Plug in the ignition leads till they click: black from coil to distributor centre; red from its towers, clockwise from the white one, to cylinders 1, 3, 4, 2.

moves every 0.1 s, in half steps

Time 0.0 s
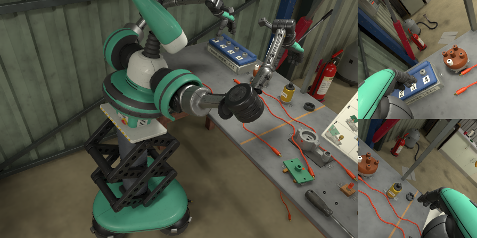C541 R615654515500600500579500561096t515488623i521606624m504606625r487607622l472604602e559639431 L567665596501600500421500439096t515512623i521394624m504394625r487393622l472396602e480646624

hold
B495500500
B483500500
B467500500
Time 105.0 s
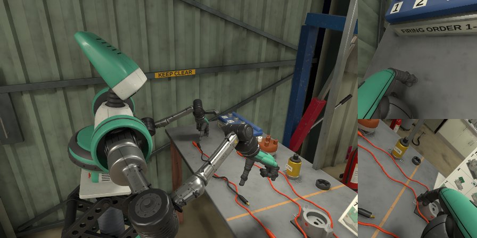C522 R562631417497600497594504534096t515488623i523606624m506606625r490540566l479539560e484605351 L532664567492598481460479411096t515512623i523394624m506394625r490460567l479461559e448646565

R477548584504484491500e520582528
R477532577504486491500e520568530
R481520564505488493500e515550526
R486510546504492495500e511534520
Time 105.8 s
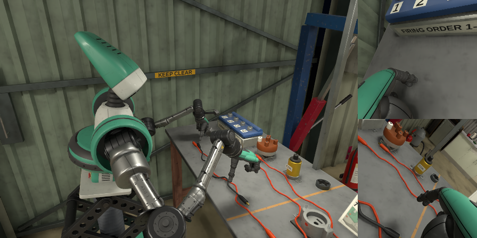C522 R557639437505600500589496545096t515488623i523606624m506606625r490540566l479539560e489622359 L532664567492598481460479411096t515512623i523394624m506394625r490460567l479461559e448646565

hold
R500500500
hold
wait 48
R500506500t500505501i500492501m500495500 L499480497502504501500t500489502i500509501m500505500
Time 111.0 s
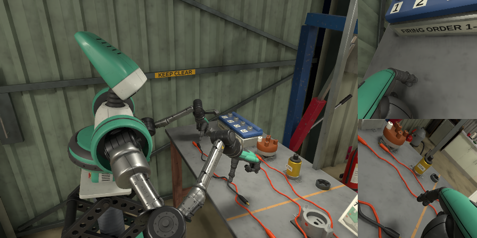C522 R557639437505600500589496545096t515488623i523605624m506606625r490540566l479539560e489622359 L532664567492598481460479411096t515512623i523394624m506394625r490460567l479461559e448646565

R500514500t500510501i500486501m500489500 L498462495503508499500t500484502i500514501m500511500
R500518500t500511501i500486500m500488500 L495460491505518498500t500484501i500514501m500512500
R498518499t500513500i501489500m500488500 L493468486506526496500t500488500i500512500m500512500
R498518499t500512500i501488500m500488500 L492472479509532495500t500489500i500512500m500512500
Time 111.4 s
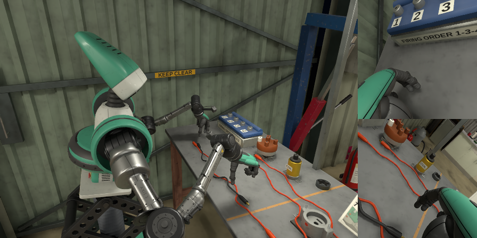C522 R557643437504600500589496545071t515503624i524587625m506591625r490540566l479539560e488623359 L531656565492599486447484417067t515493625i523413626m506409625r490460567l479461559e448645567

R498520499t500512500i500488500m500488500 L488476473509536493500i500511500m500512500
R500520500t500511500i500495500m500489500 L484480467511540494500t500494500i500505500m500512500
R500520500503500499500t500504500i500497500m500495500 L482482462511544494500i500504500m500505500
R500520500t500503500m501496500 L480482461512546492500t500497500m500504500
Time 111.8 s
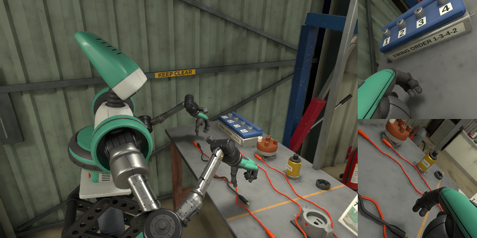C522 R557648437505600501589495545050t515514624i524578625m506579625r490540566l479539560e486623358 L527651558494600497424494436049t515485625i523422625m506421625r490460567l479461559e444645570

R500518500500500500500i500498500l500500499 L479484458510546491500t500499500m500501500
R500516500t500512498i499493499m500493498r500501498l500500498 L479488458509542493500t500492499i500505499m500505499r500500498l500500499
R500516500t500501500i500499500m500499500r499500500l500501500 L479494463511540494500t500498500i500501500m500501500r500500499l501500500
R500516500t500499500i500502500r500500501 L482502466509538493500t500501500i500499500l500500501
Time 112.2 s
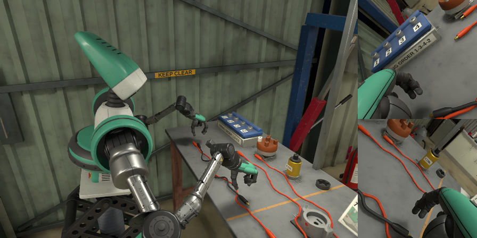C522 R557652437505600501589496545041t515519624i524575625m506575625r490540565l479539559e485624358 L523649550500600507407503462042t515481624i523425625m506424625r490460566l479461559e437645573

R500514500m500503501l500500501 L487512470507534494500r500500501l500500501
R500512500 L493520482506528496500m500499500
R500512500 L495524491506522496500e470494513
L499518497503514497500
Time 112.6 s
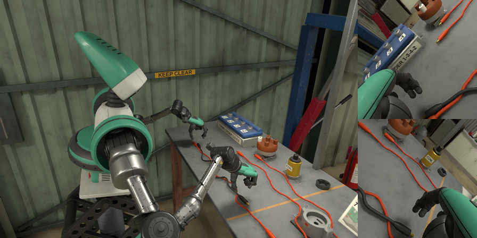C522 R557655437505600500589496545046t515516624i524578625m506577625r490540566l479539560e484625358 L522654546505599512402507481046t515484624i523423625m506423625r490460566l479461560e430644575

R499502502
L500500500
hold
R502502501 L500502500499500502500t500497500i500502500m500503500
